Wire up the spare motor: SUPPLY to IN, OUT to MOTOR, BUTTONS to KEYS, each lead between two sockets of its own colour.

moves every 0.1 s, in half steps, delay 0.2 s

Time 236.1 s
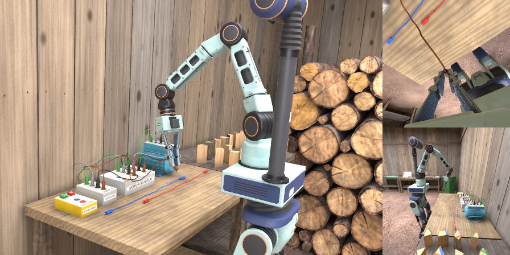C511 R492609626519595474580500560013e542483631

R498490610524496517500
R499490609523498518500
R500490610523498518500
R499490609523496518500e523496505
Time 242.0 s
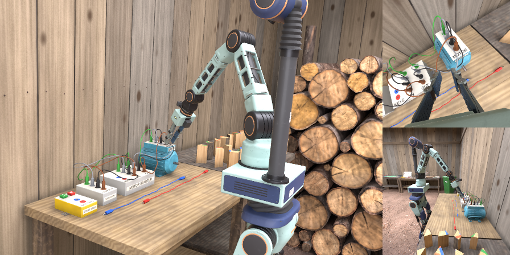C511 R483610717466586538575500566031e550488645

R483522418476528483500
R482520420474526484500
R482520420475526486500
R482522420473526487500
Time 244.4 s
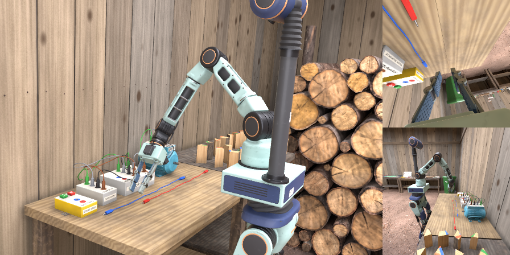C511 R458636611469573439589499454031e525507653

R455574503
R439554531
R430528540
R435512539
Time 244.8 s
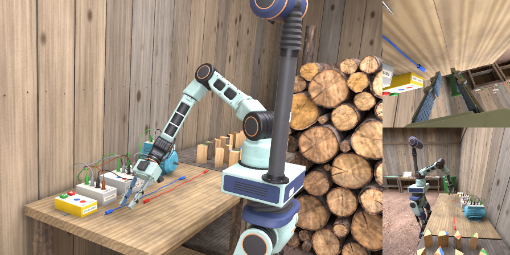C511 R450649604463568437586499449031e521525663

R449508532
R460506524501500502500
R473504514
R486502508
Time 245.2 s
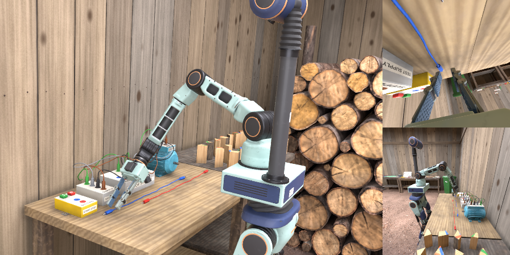C511 R437652612463568437586499449031e512531659

hold
hold
hold
hold
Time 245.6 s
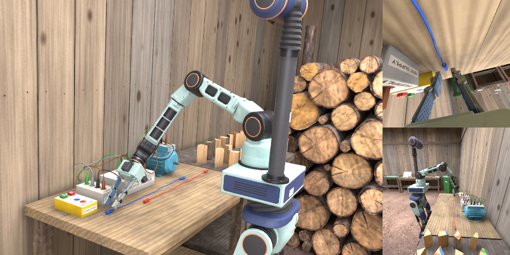C511 R434653613463568437586500449031e511533658

R501508502502500499492
R501516502505498497500
R500522500
R500522500
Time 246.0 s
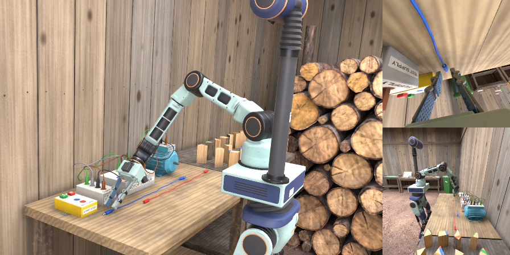C511 R434654614463569438586500449024e510533658

R501514502502500499500
hold
hold
R500500500500500500484
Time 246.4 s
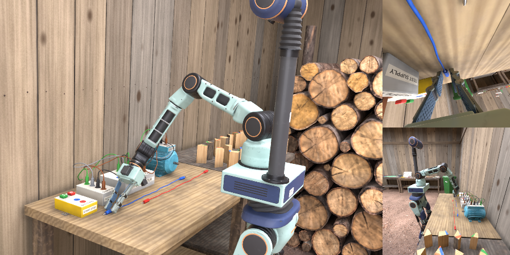C511 R434657614465570438587500450023e509535657

hold
hold
hold
hold
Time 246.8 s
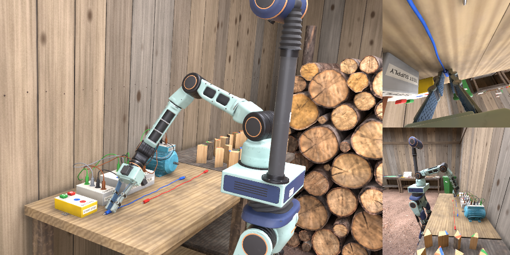C511 R434657614465571439587500450015e508535657

hold
R500496500
R502468499
R504438499500496500500
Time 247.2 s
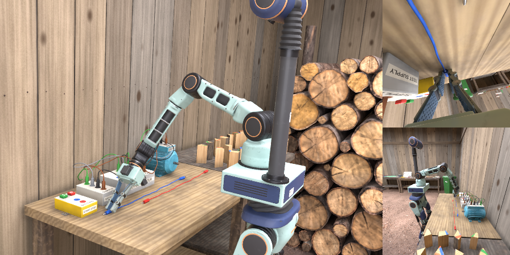C511 R434657614465571439587500450013e508535657

R515414504500486500500
R528406505500476500500
R544416510500468500500
R557432514499462498500
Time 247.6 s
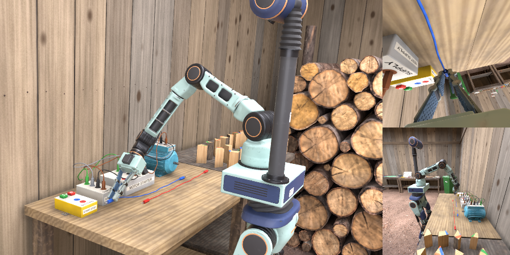C511 R436643614468571437589500455013e511525654

R564444518499460498500
R570450519499460498500
R572450518500460500500
R570450519500460500500
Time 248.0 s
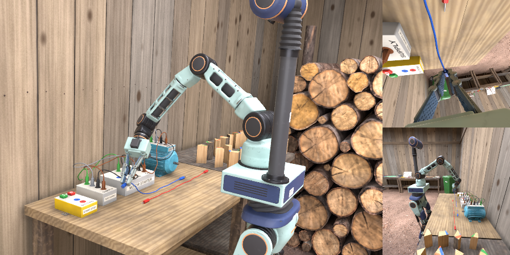C511 R449628618486571431598500481013e515514650

R571452520500460497500
R570454522503462498500
R567454518510464500500
R564456518516464501500
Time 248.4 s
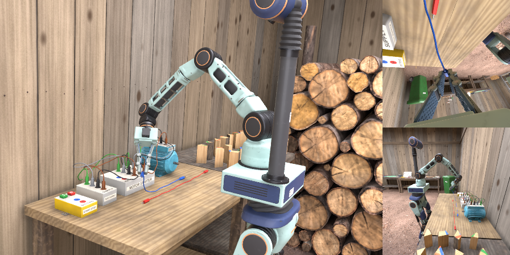C511 R464617622506571430600500509013e519508648

R559460517520466503500
R556464516521468505500e538448463
R556462516520470508500
R554462518521470509500
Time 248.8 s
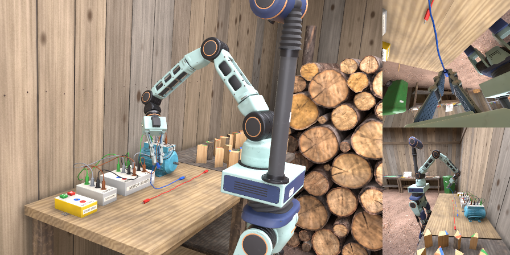C511 R477608626520579443594500534013e525498641

R553462516520470510500
R550462516520468510500
R543462511518470512500
R526466506518470512500
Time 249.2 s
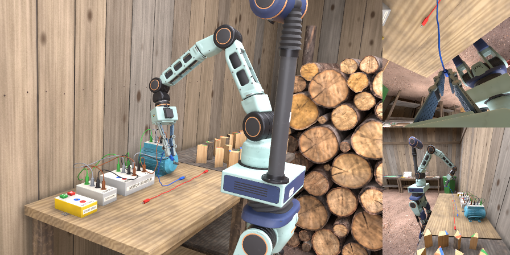C511 R489599629524589461584501554013e536485631

R491488494518470514500
R456510483516470516500
R439522477516470516500
R436526479516470518500
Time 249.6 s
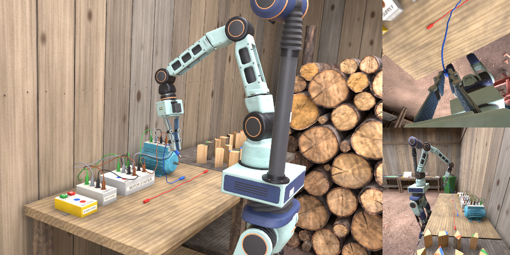C511 R491595630521595479569500572013e545478620

R438526478512470521500
R439526477511472522500
R438526478511472522500
R438524478511472522500
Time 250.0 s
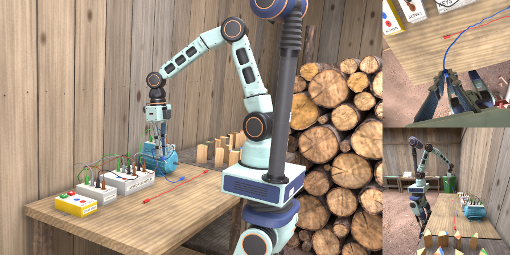C511 R477600625512599493551500586013e540479618

R431526476511474526500
R423532474511478529500
R413536471510486532500
R403538468510494535500
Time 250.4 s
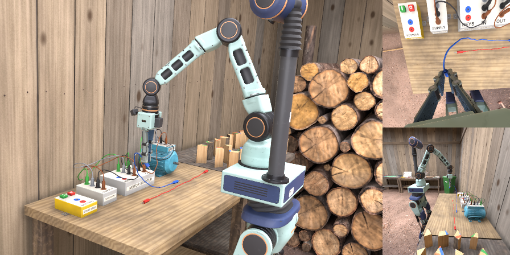C511 R465605620497600501534500594013e536480617

R401540465511500539500
R404538465510502537500
R420530471508500531500
R435524478507500527500
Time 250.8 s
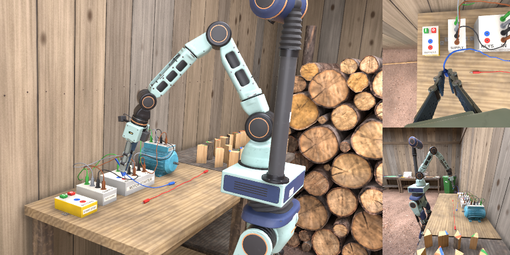C511 R442615612470595509528500596013e526484612

R443524482506502523500
R441526483506502523500
R437526488506502523500
R437522491507502524500
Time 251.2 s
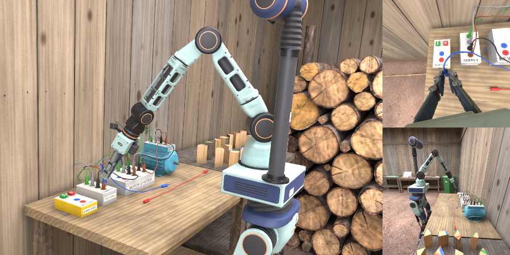C511 R428621607453587513527501596013e515489596

R432522502507500524500
R427526518509500526500
R431532530508502521500
R447534528505502514500
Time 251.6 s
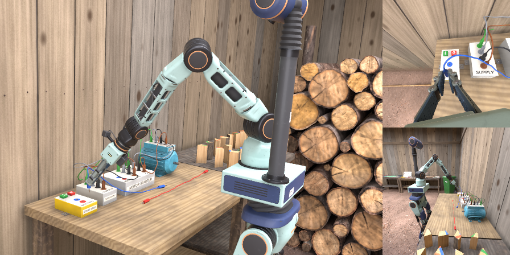C511 R416626605441579516527501596013e507502571

R467532523
R486528515
R496520505
R500510503
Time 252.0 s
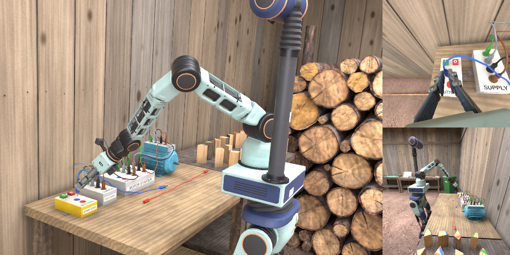C511 R404634611433572519527500596013e498517563

R500502503501500502500
hold
hold
hold
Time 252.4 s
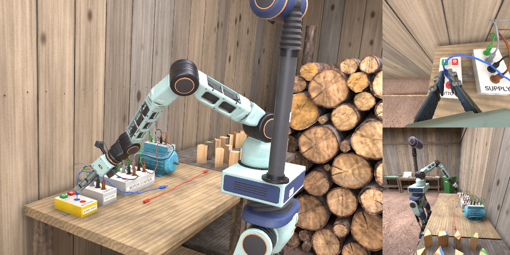C511 R404636611433571519527500596013e497521562

R507502493
R512504489502502499500
R503504500503502500500
R489504515
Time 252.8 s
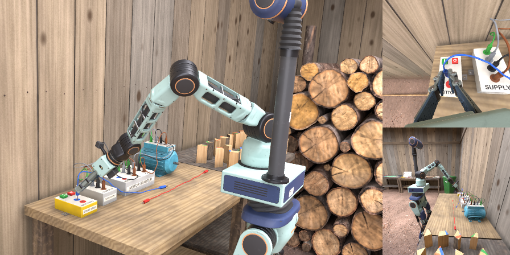C511 R405636610433571519528500596013e497521561

R483502524
R487500524
R496496508
R506494491
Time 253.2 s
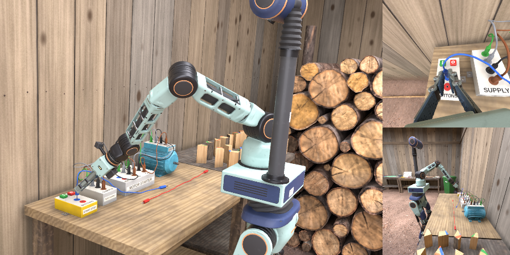C511 R403637614433571521528499596013e496522562

R506496488
hold
hold
R500500500
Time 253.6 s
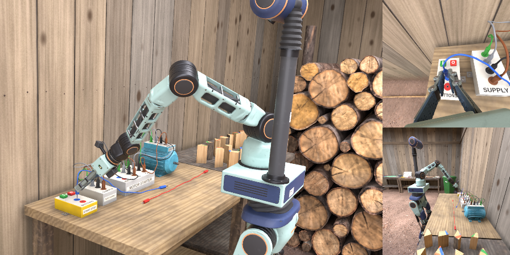C511 R403636613433571521528499596013e497521562

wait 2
R500502500
R499506498
R499514498
R502524499
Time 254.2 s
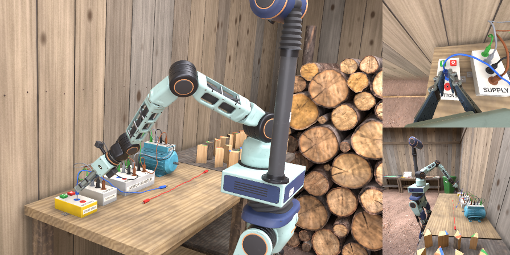C511 R403637613433571520528499596013e497522562

R502530499
R500532500
R500540500
R504546499
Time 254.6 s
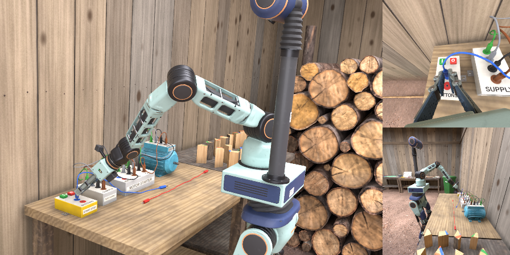C511 R403640613432571521528499596013e495525560

R504546499
R503536500
hold
hold
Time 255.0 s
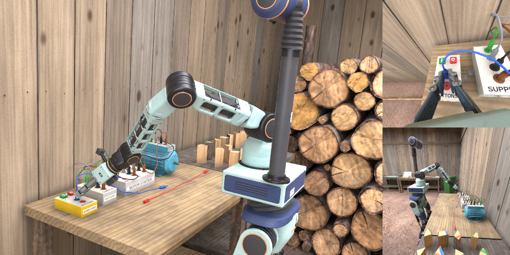C511 R403643613430568521528500596013e494530558

R503514500
R503500500499500491510
R503496500
hold
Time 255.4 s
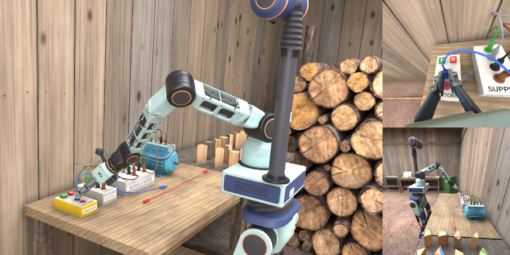C511 R403643613431570521528499596013e494529559

hold
R503496498499500498508
R523478494e516474491
R546460492498500494500e529446496
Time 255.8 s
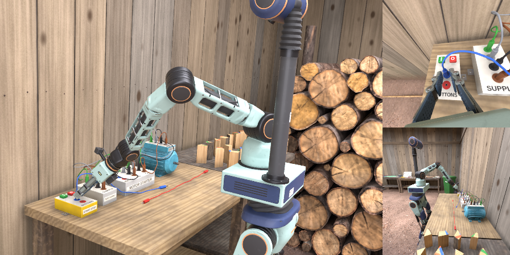C511 R403643613433571520528499596025e494527561

R562458497494500482500e532408551
R567466508492500471500
R556474519492500471500
R541486523493500476500
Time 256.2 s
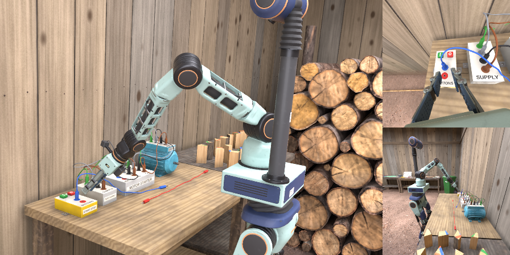C511 R414635611440578518528499596031e499515564

R535494524494500477500
R534494527494500477500
R537496530494498477500
R539498534493498476500
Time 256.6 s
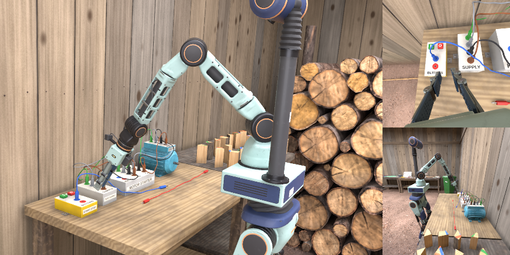C511 R424633616455588515528499596031e504500592

R546502536489500471500
R554504540488500467500
R559506544489498464500
R560506546488496462500
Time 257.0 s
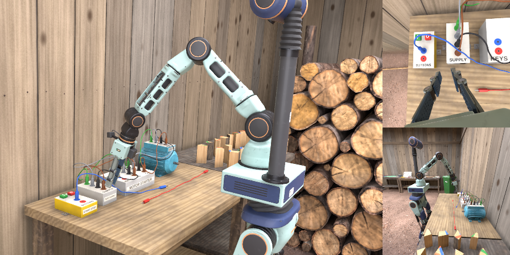C511 R433633623473596509528499596031e509499621

R557506542489492464500
R556506541490486465500
R551506537492482469500
R550504538494478467500
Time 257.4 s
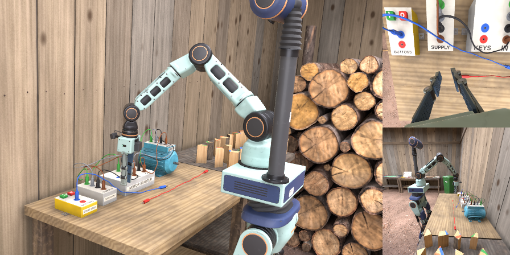C511 R446634633500600501523499597031e512505637

R550504538497478468500
R550504538498478470500
R550504538500478468500
R548504537501478467500
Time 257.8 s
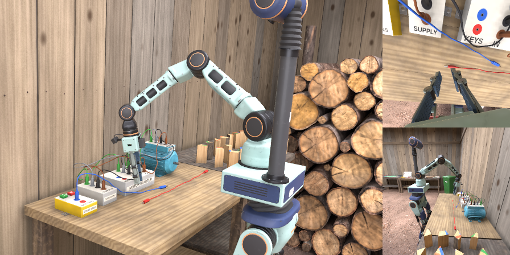C511 R457634641523597499507500600031e511512643

R548504537502476469500
R550504538504476468500
R548502539505478469500
R548502539507478468500e480530497
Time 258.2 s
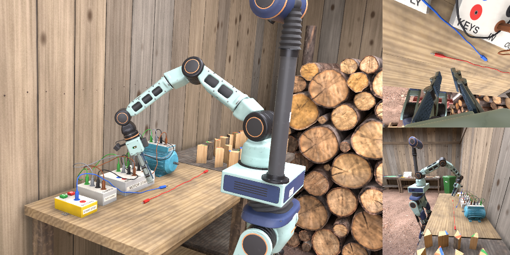C511 R467635649545589505489500599031e507518644

R550502538508478470500e480530497
R550504538508478470500
R554504545509474474500
R563504553508468484500
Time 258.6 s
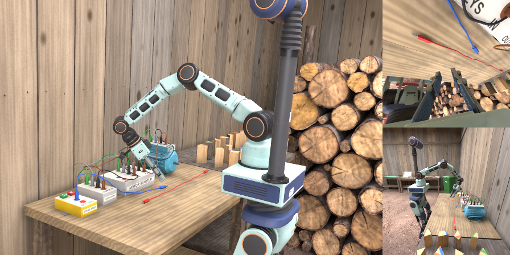C511 R478635658563576518473500596031e502525644

R572512559504464492500
R572528559502464496500
R546546553502464499500e513496515
R497562541501464502500e491528511
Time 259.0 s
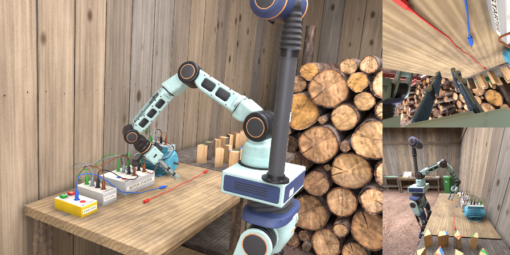C511 R492637670564568536450500587031e503523643

R457562536500472500500
R434540538500486500500
R430520540
R440510536500498503500
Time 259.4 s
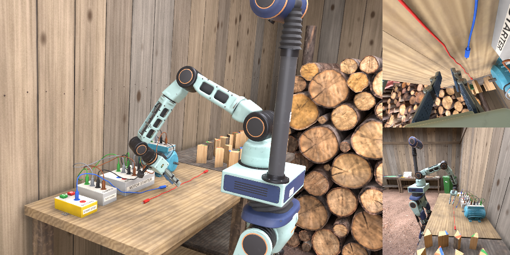C511 R490649679555567550432501573031e502527646

R453506527
R467504519
R478502511
hold
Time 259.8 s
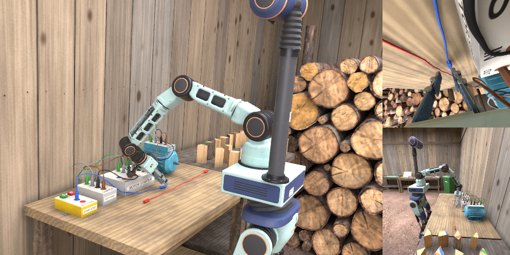C511 R478651687554568550431501573031e498537646

hold
hold
hold
hold
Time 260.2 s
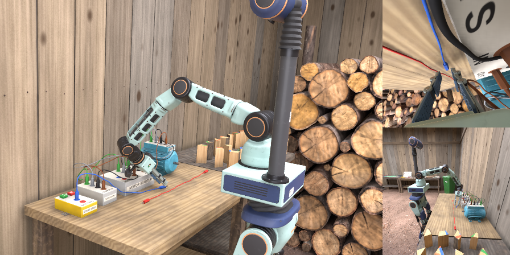C511 R476652687553568551431500572031e498539645

R498510501498500501492
R497520502496498505500
R497524502496498505500
R497522500
R499516498
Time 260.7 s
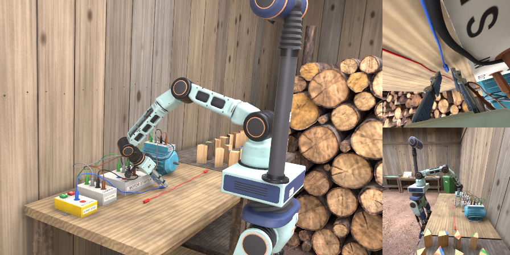C511 R476653688553569550431500572031e498539646

hold
hold
R498502501498500501483
hold
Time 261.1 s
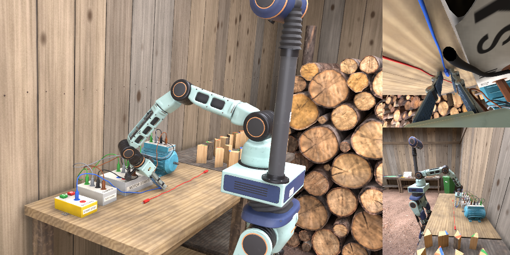C511 R476657687551570550430500572023e497541646

hold
hold
hold
hold
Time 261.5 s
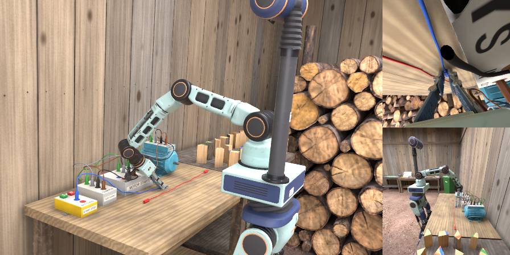C511 R476657687551571549431500572013e498541646

R500484500
R500456500498502504500e520462510
R500440500491510509500
R500444500486518515500
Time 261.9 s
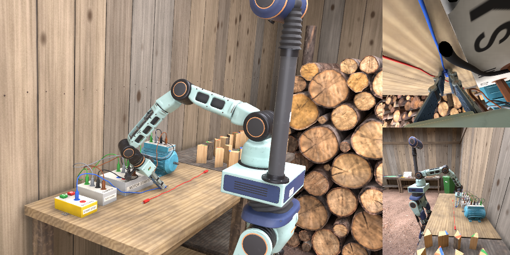C511 R475656688551571549430500572013e498540646

R496456498482524520500
R493462493484526522500
R491464491485526523500
R489466491485526523500
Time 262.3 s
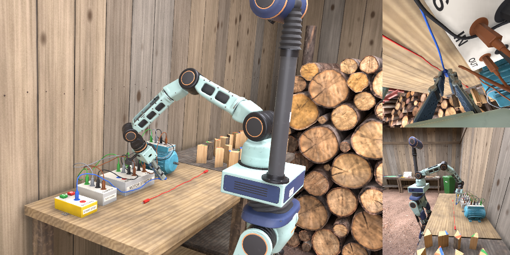C511 R475645687548578539437500578013e506529651

R487466489486526525500
R485470486487526524500
R481470484490526524500
R478472484490528524500
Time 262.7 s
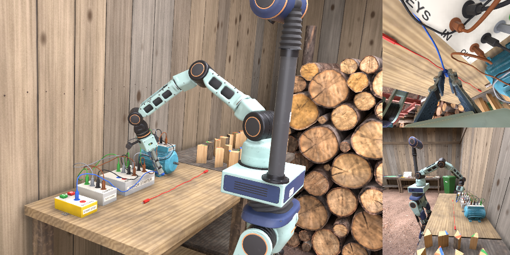C511 R473637685539590521454500589013e516521656

R477476482491528526500
R476480480493526527500
R475480479495526528500
R474482477495526528500
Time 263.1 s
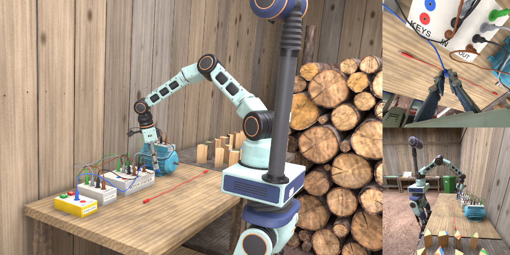C511 R468631681523597506476500597013e524514658

R472484478497526527500
R470486479497526527500e532474497
R471488477500526527500e529474492
R472488478503526528500
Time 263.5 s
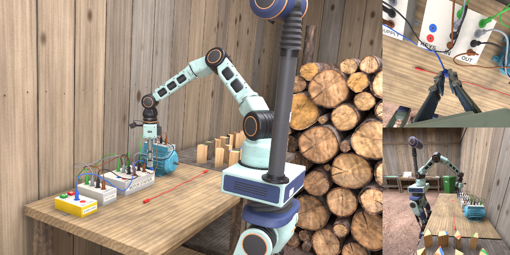C511 R463627677505600501493499600013e531507657

R471486477503526528500
R469486478503526528500
R470490479506526525500
R469492480509526526500
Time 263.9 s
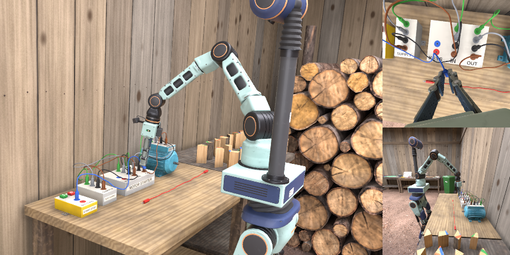C511 R456624671482598503516500599013e536500653

R467492484509526526500
R465494488509526526500
R463500492510522525500
R465504496511516522500
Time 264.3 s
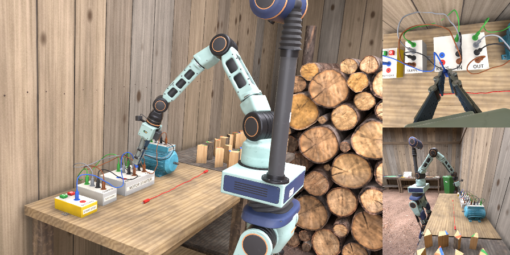C511 R449622667464592514535500594013e533493642

R467504502511512519500
R467506509512510521500
R466510517515506524500e429534425
R466518522514502522500e436542452
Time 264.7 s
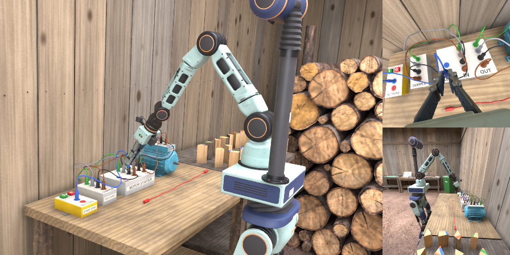C511 R442623666452584525547501588013e519492622

R470528524512500516500e444548474
R477532516507500510500e456544487
R489530508e470532497
R498520501e484518499
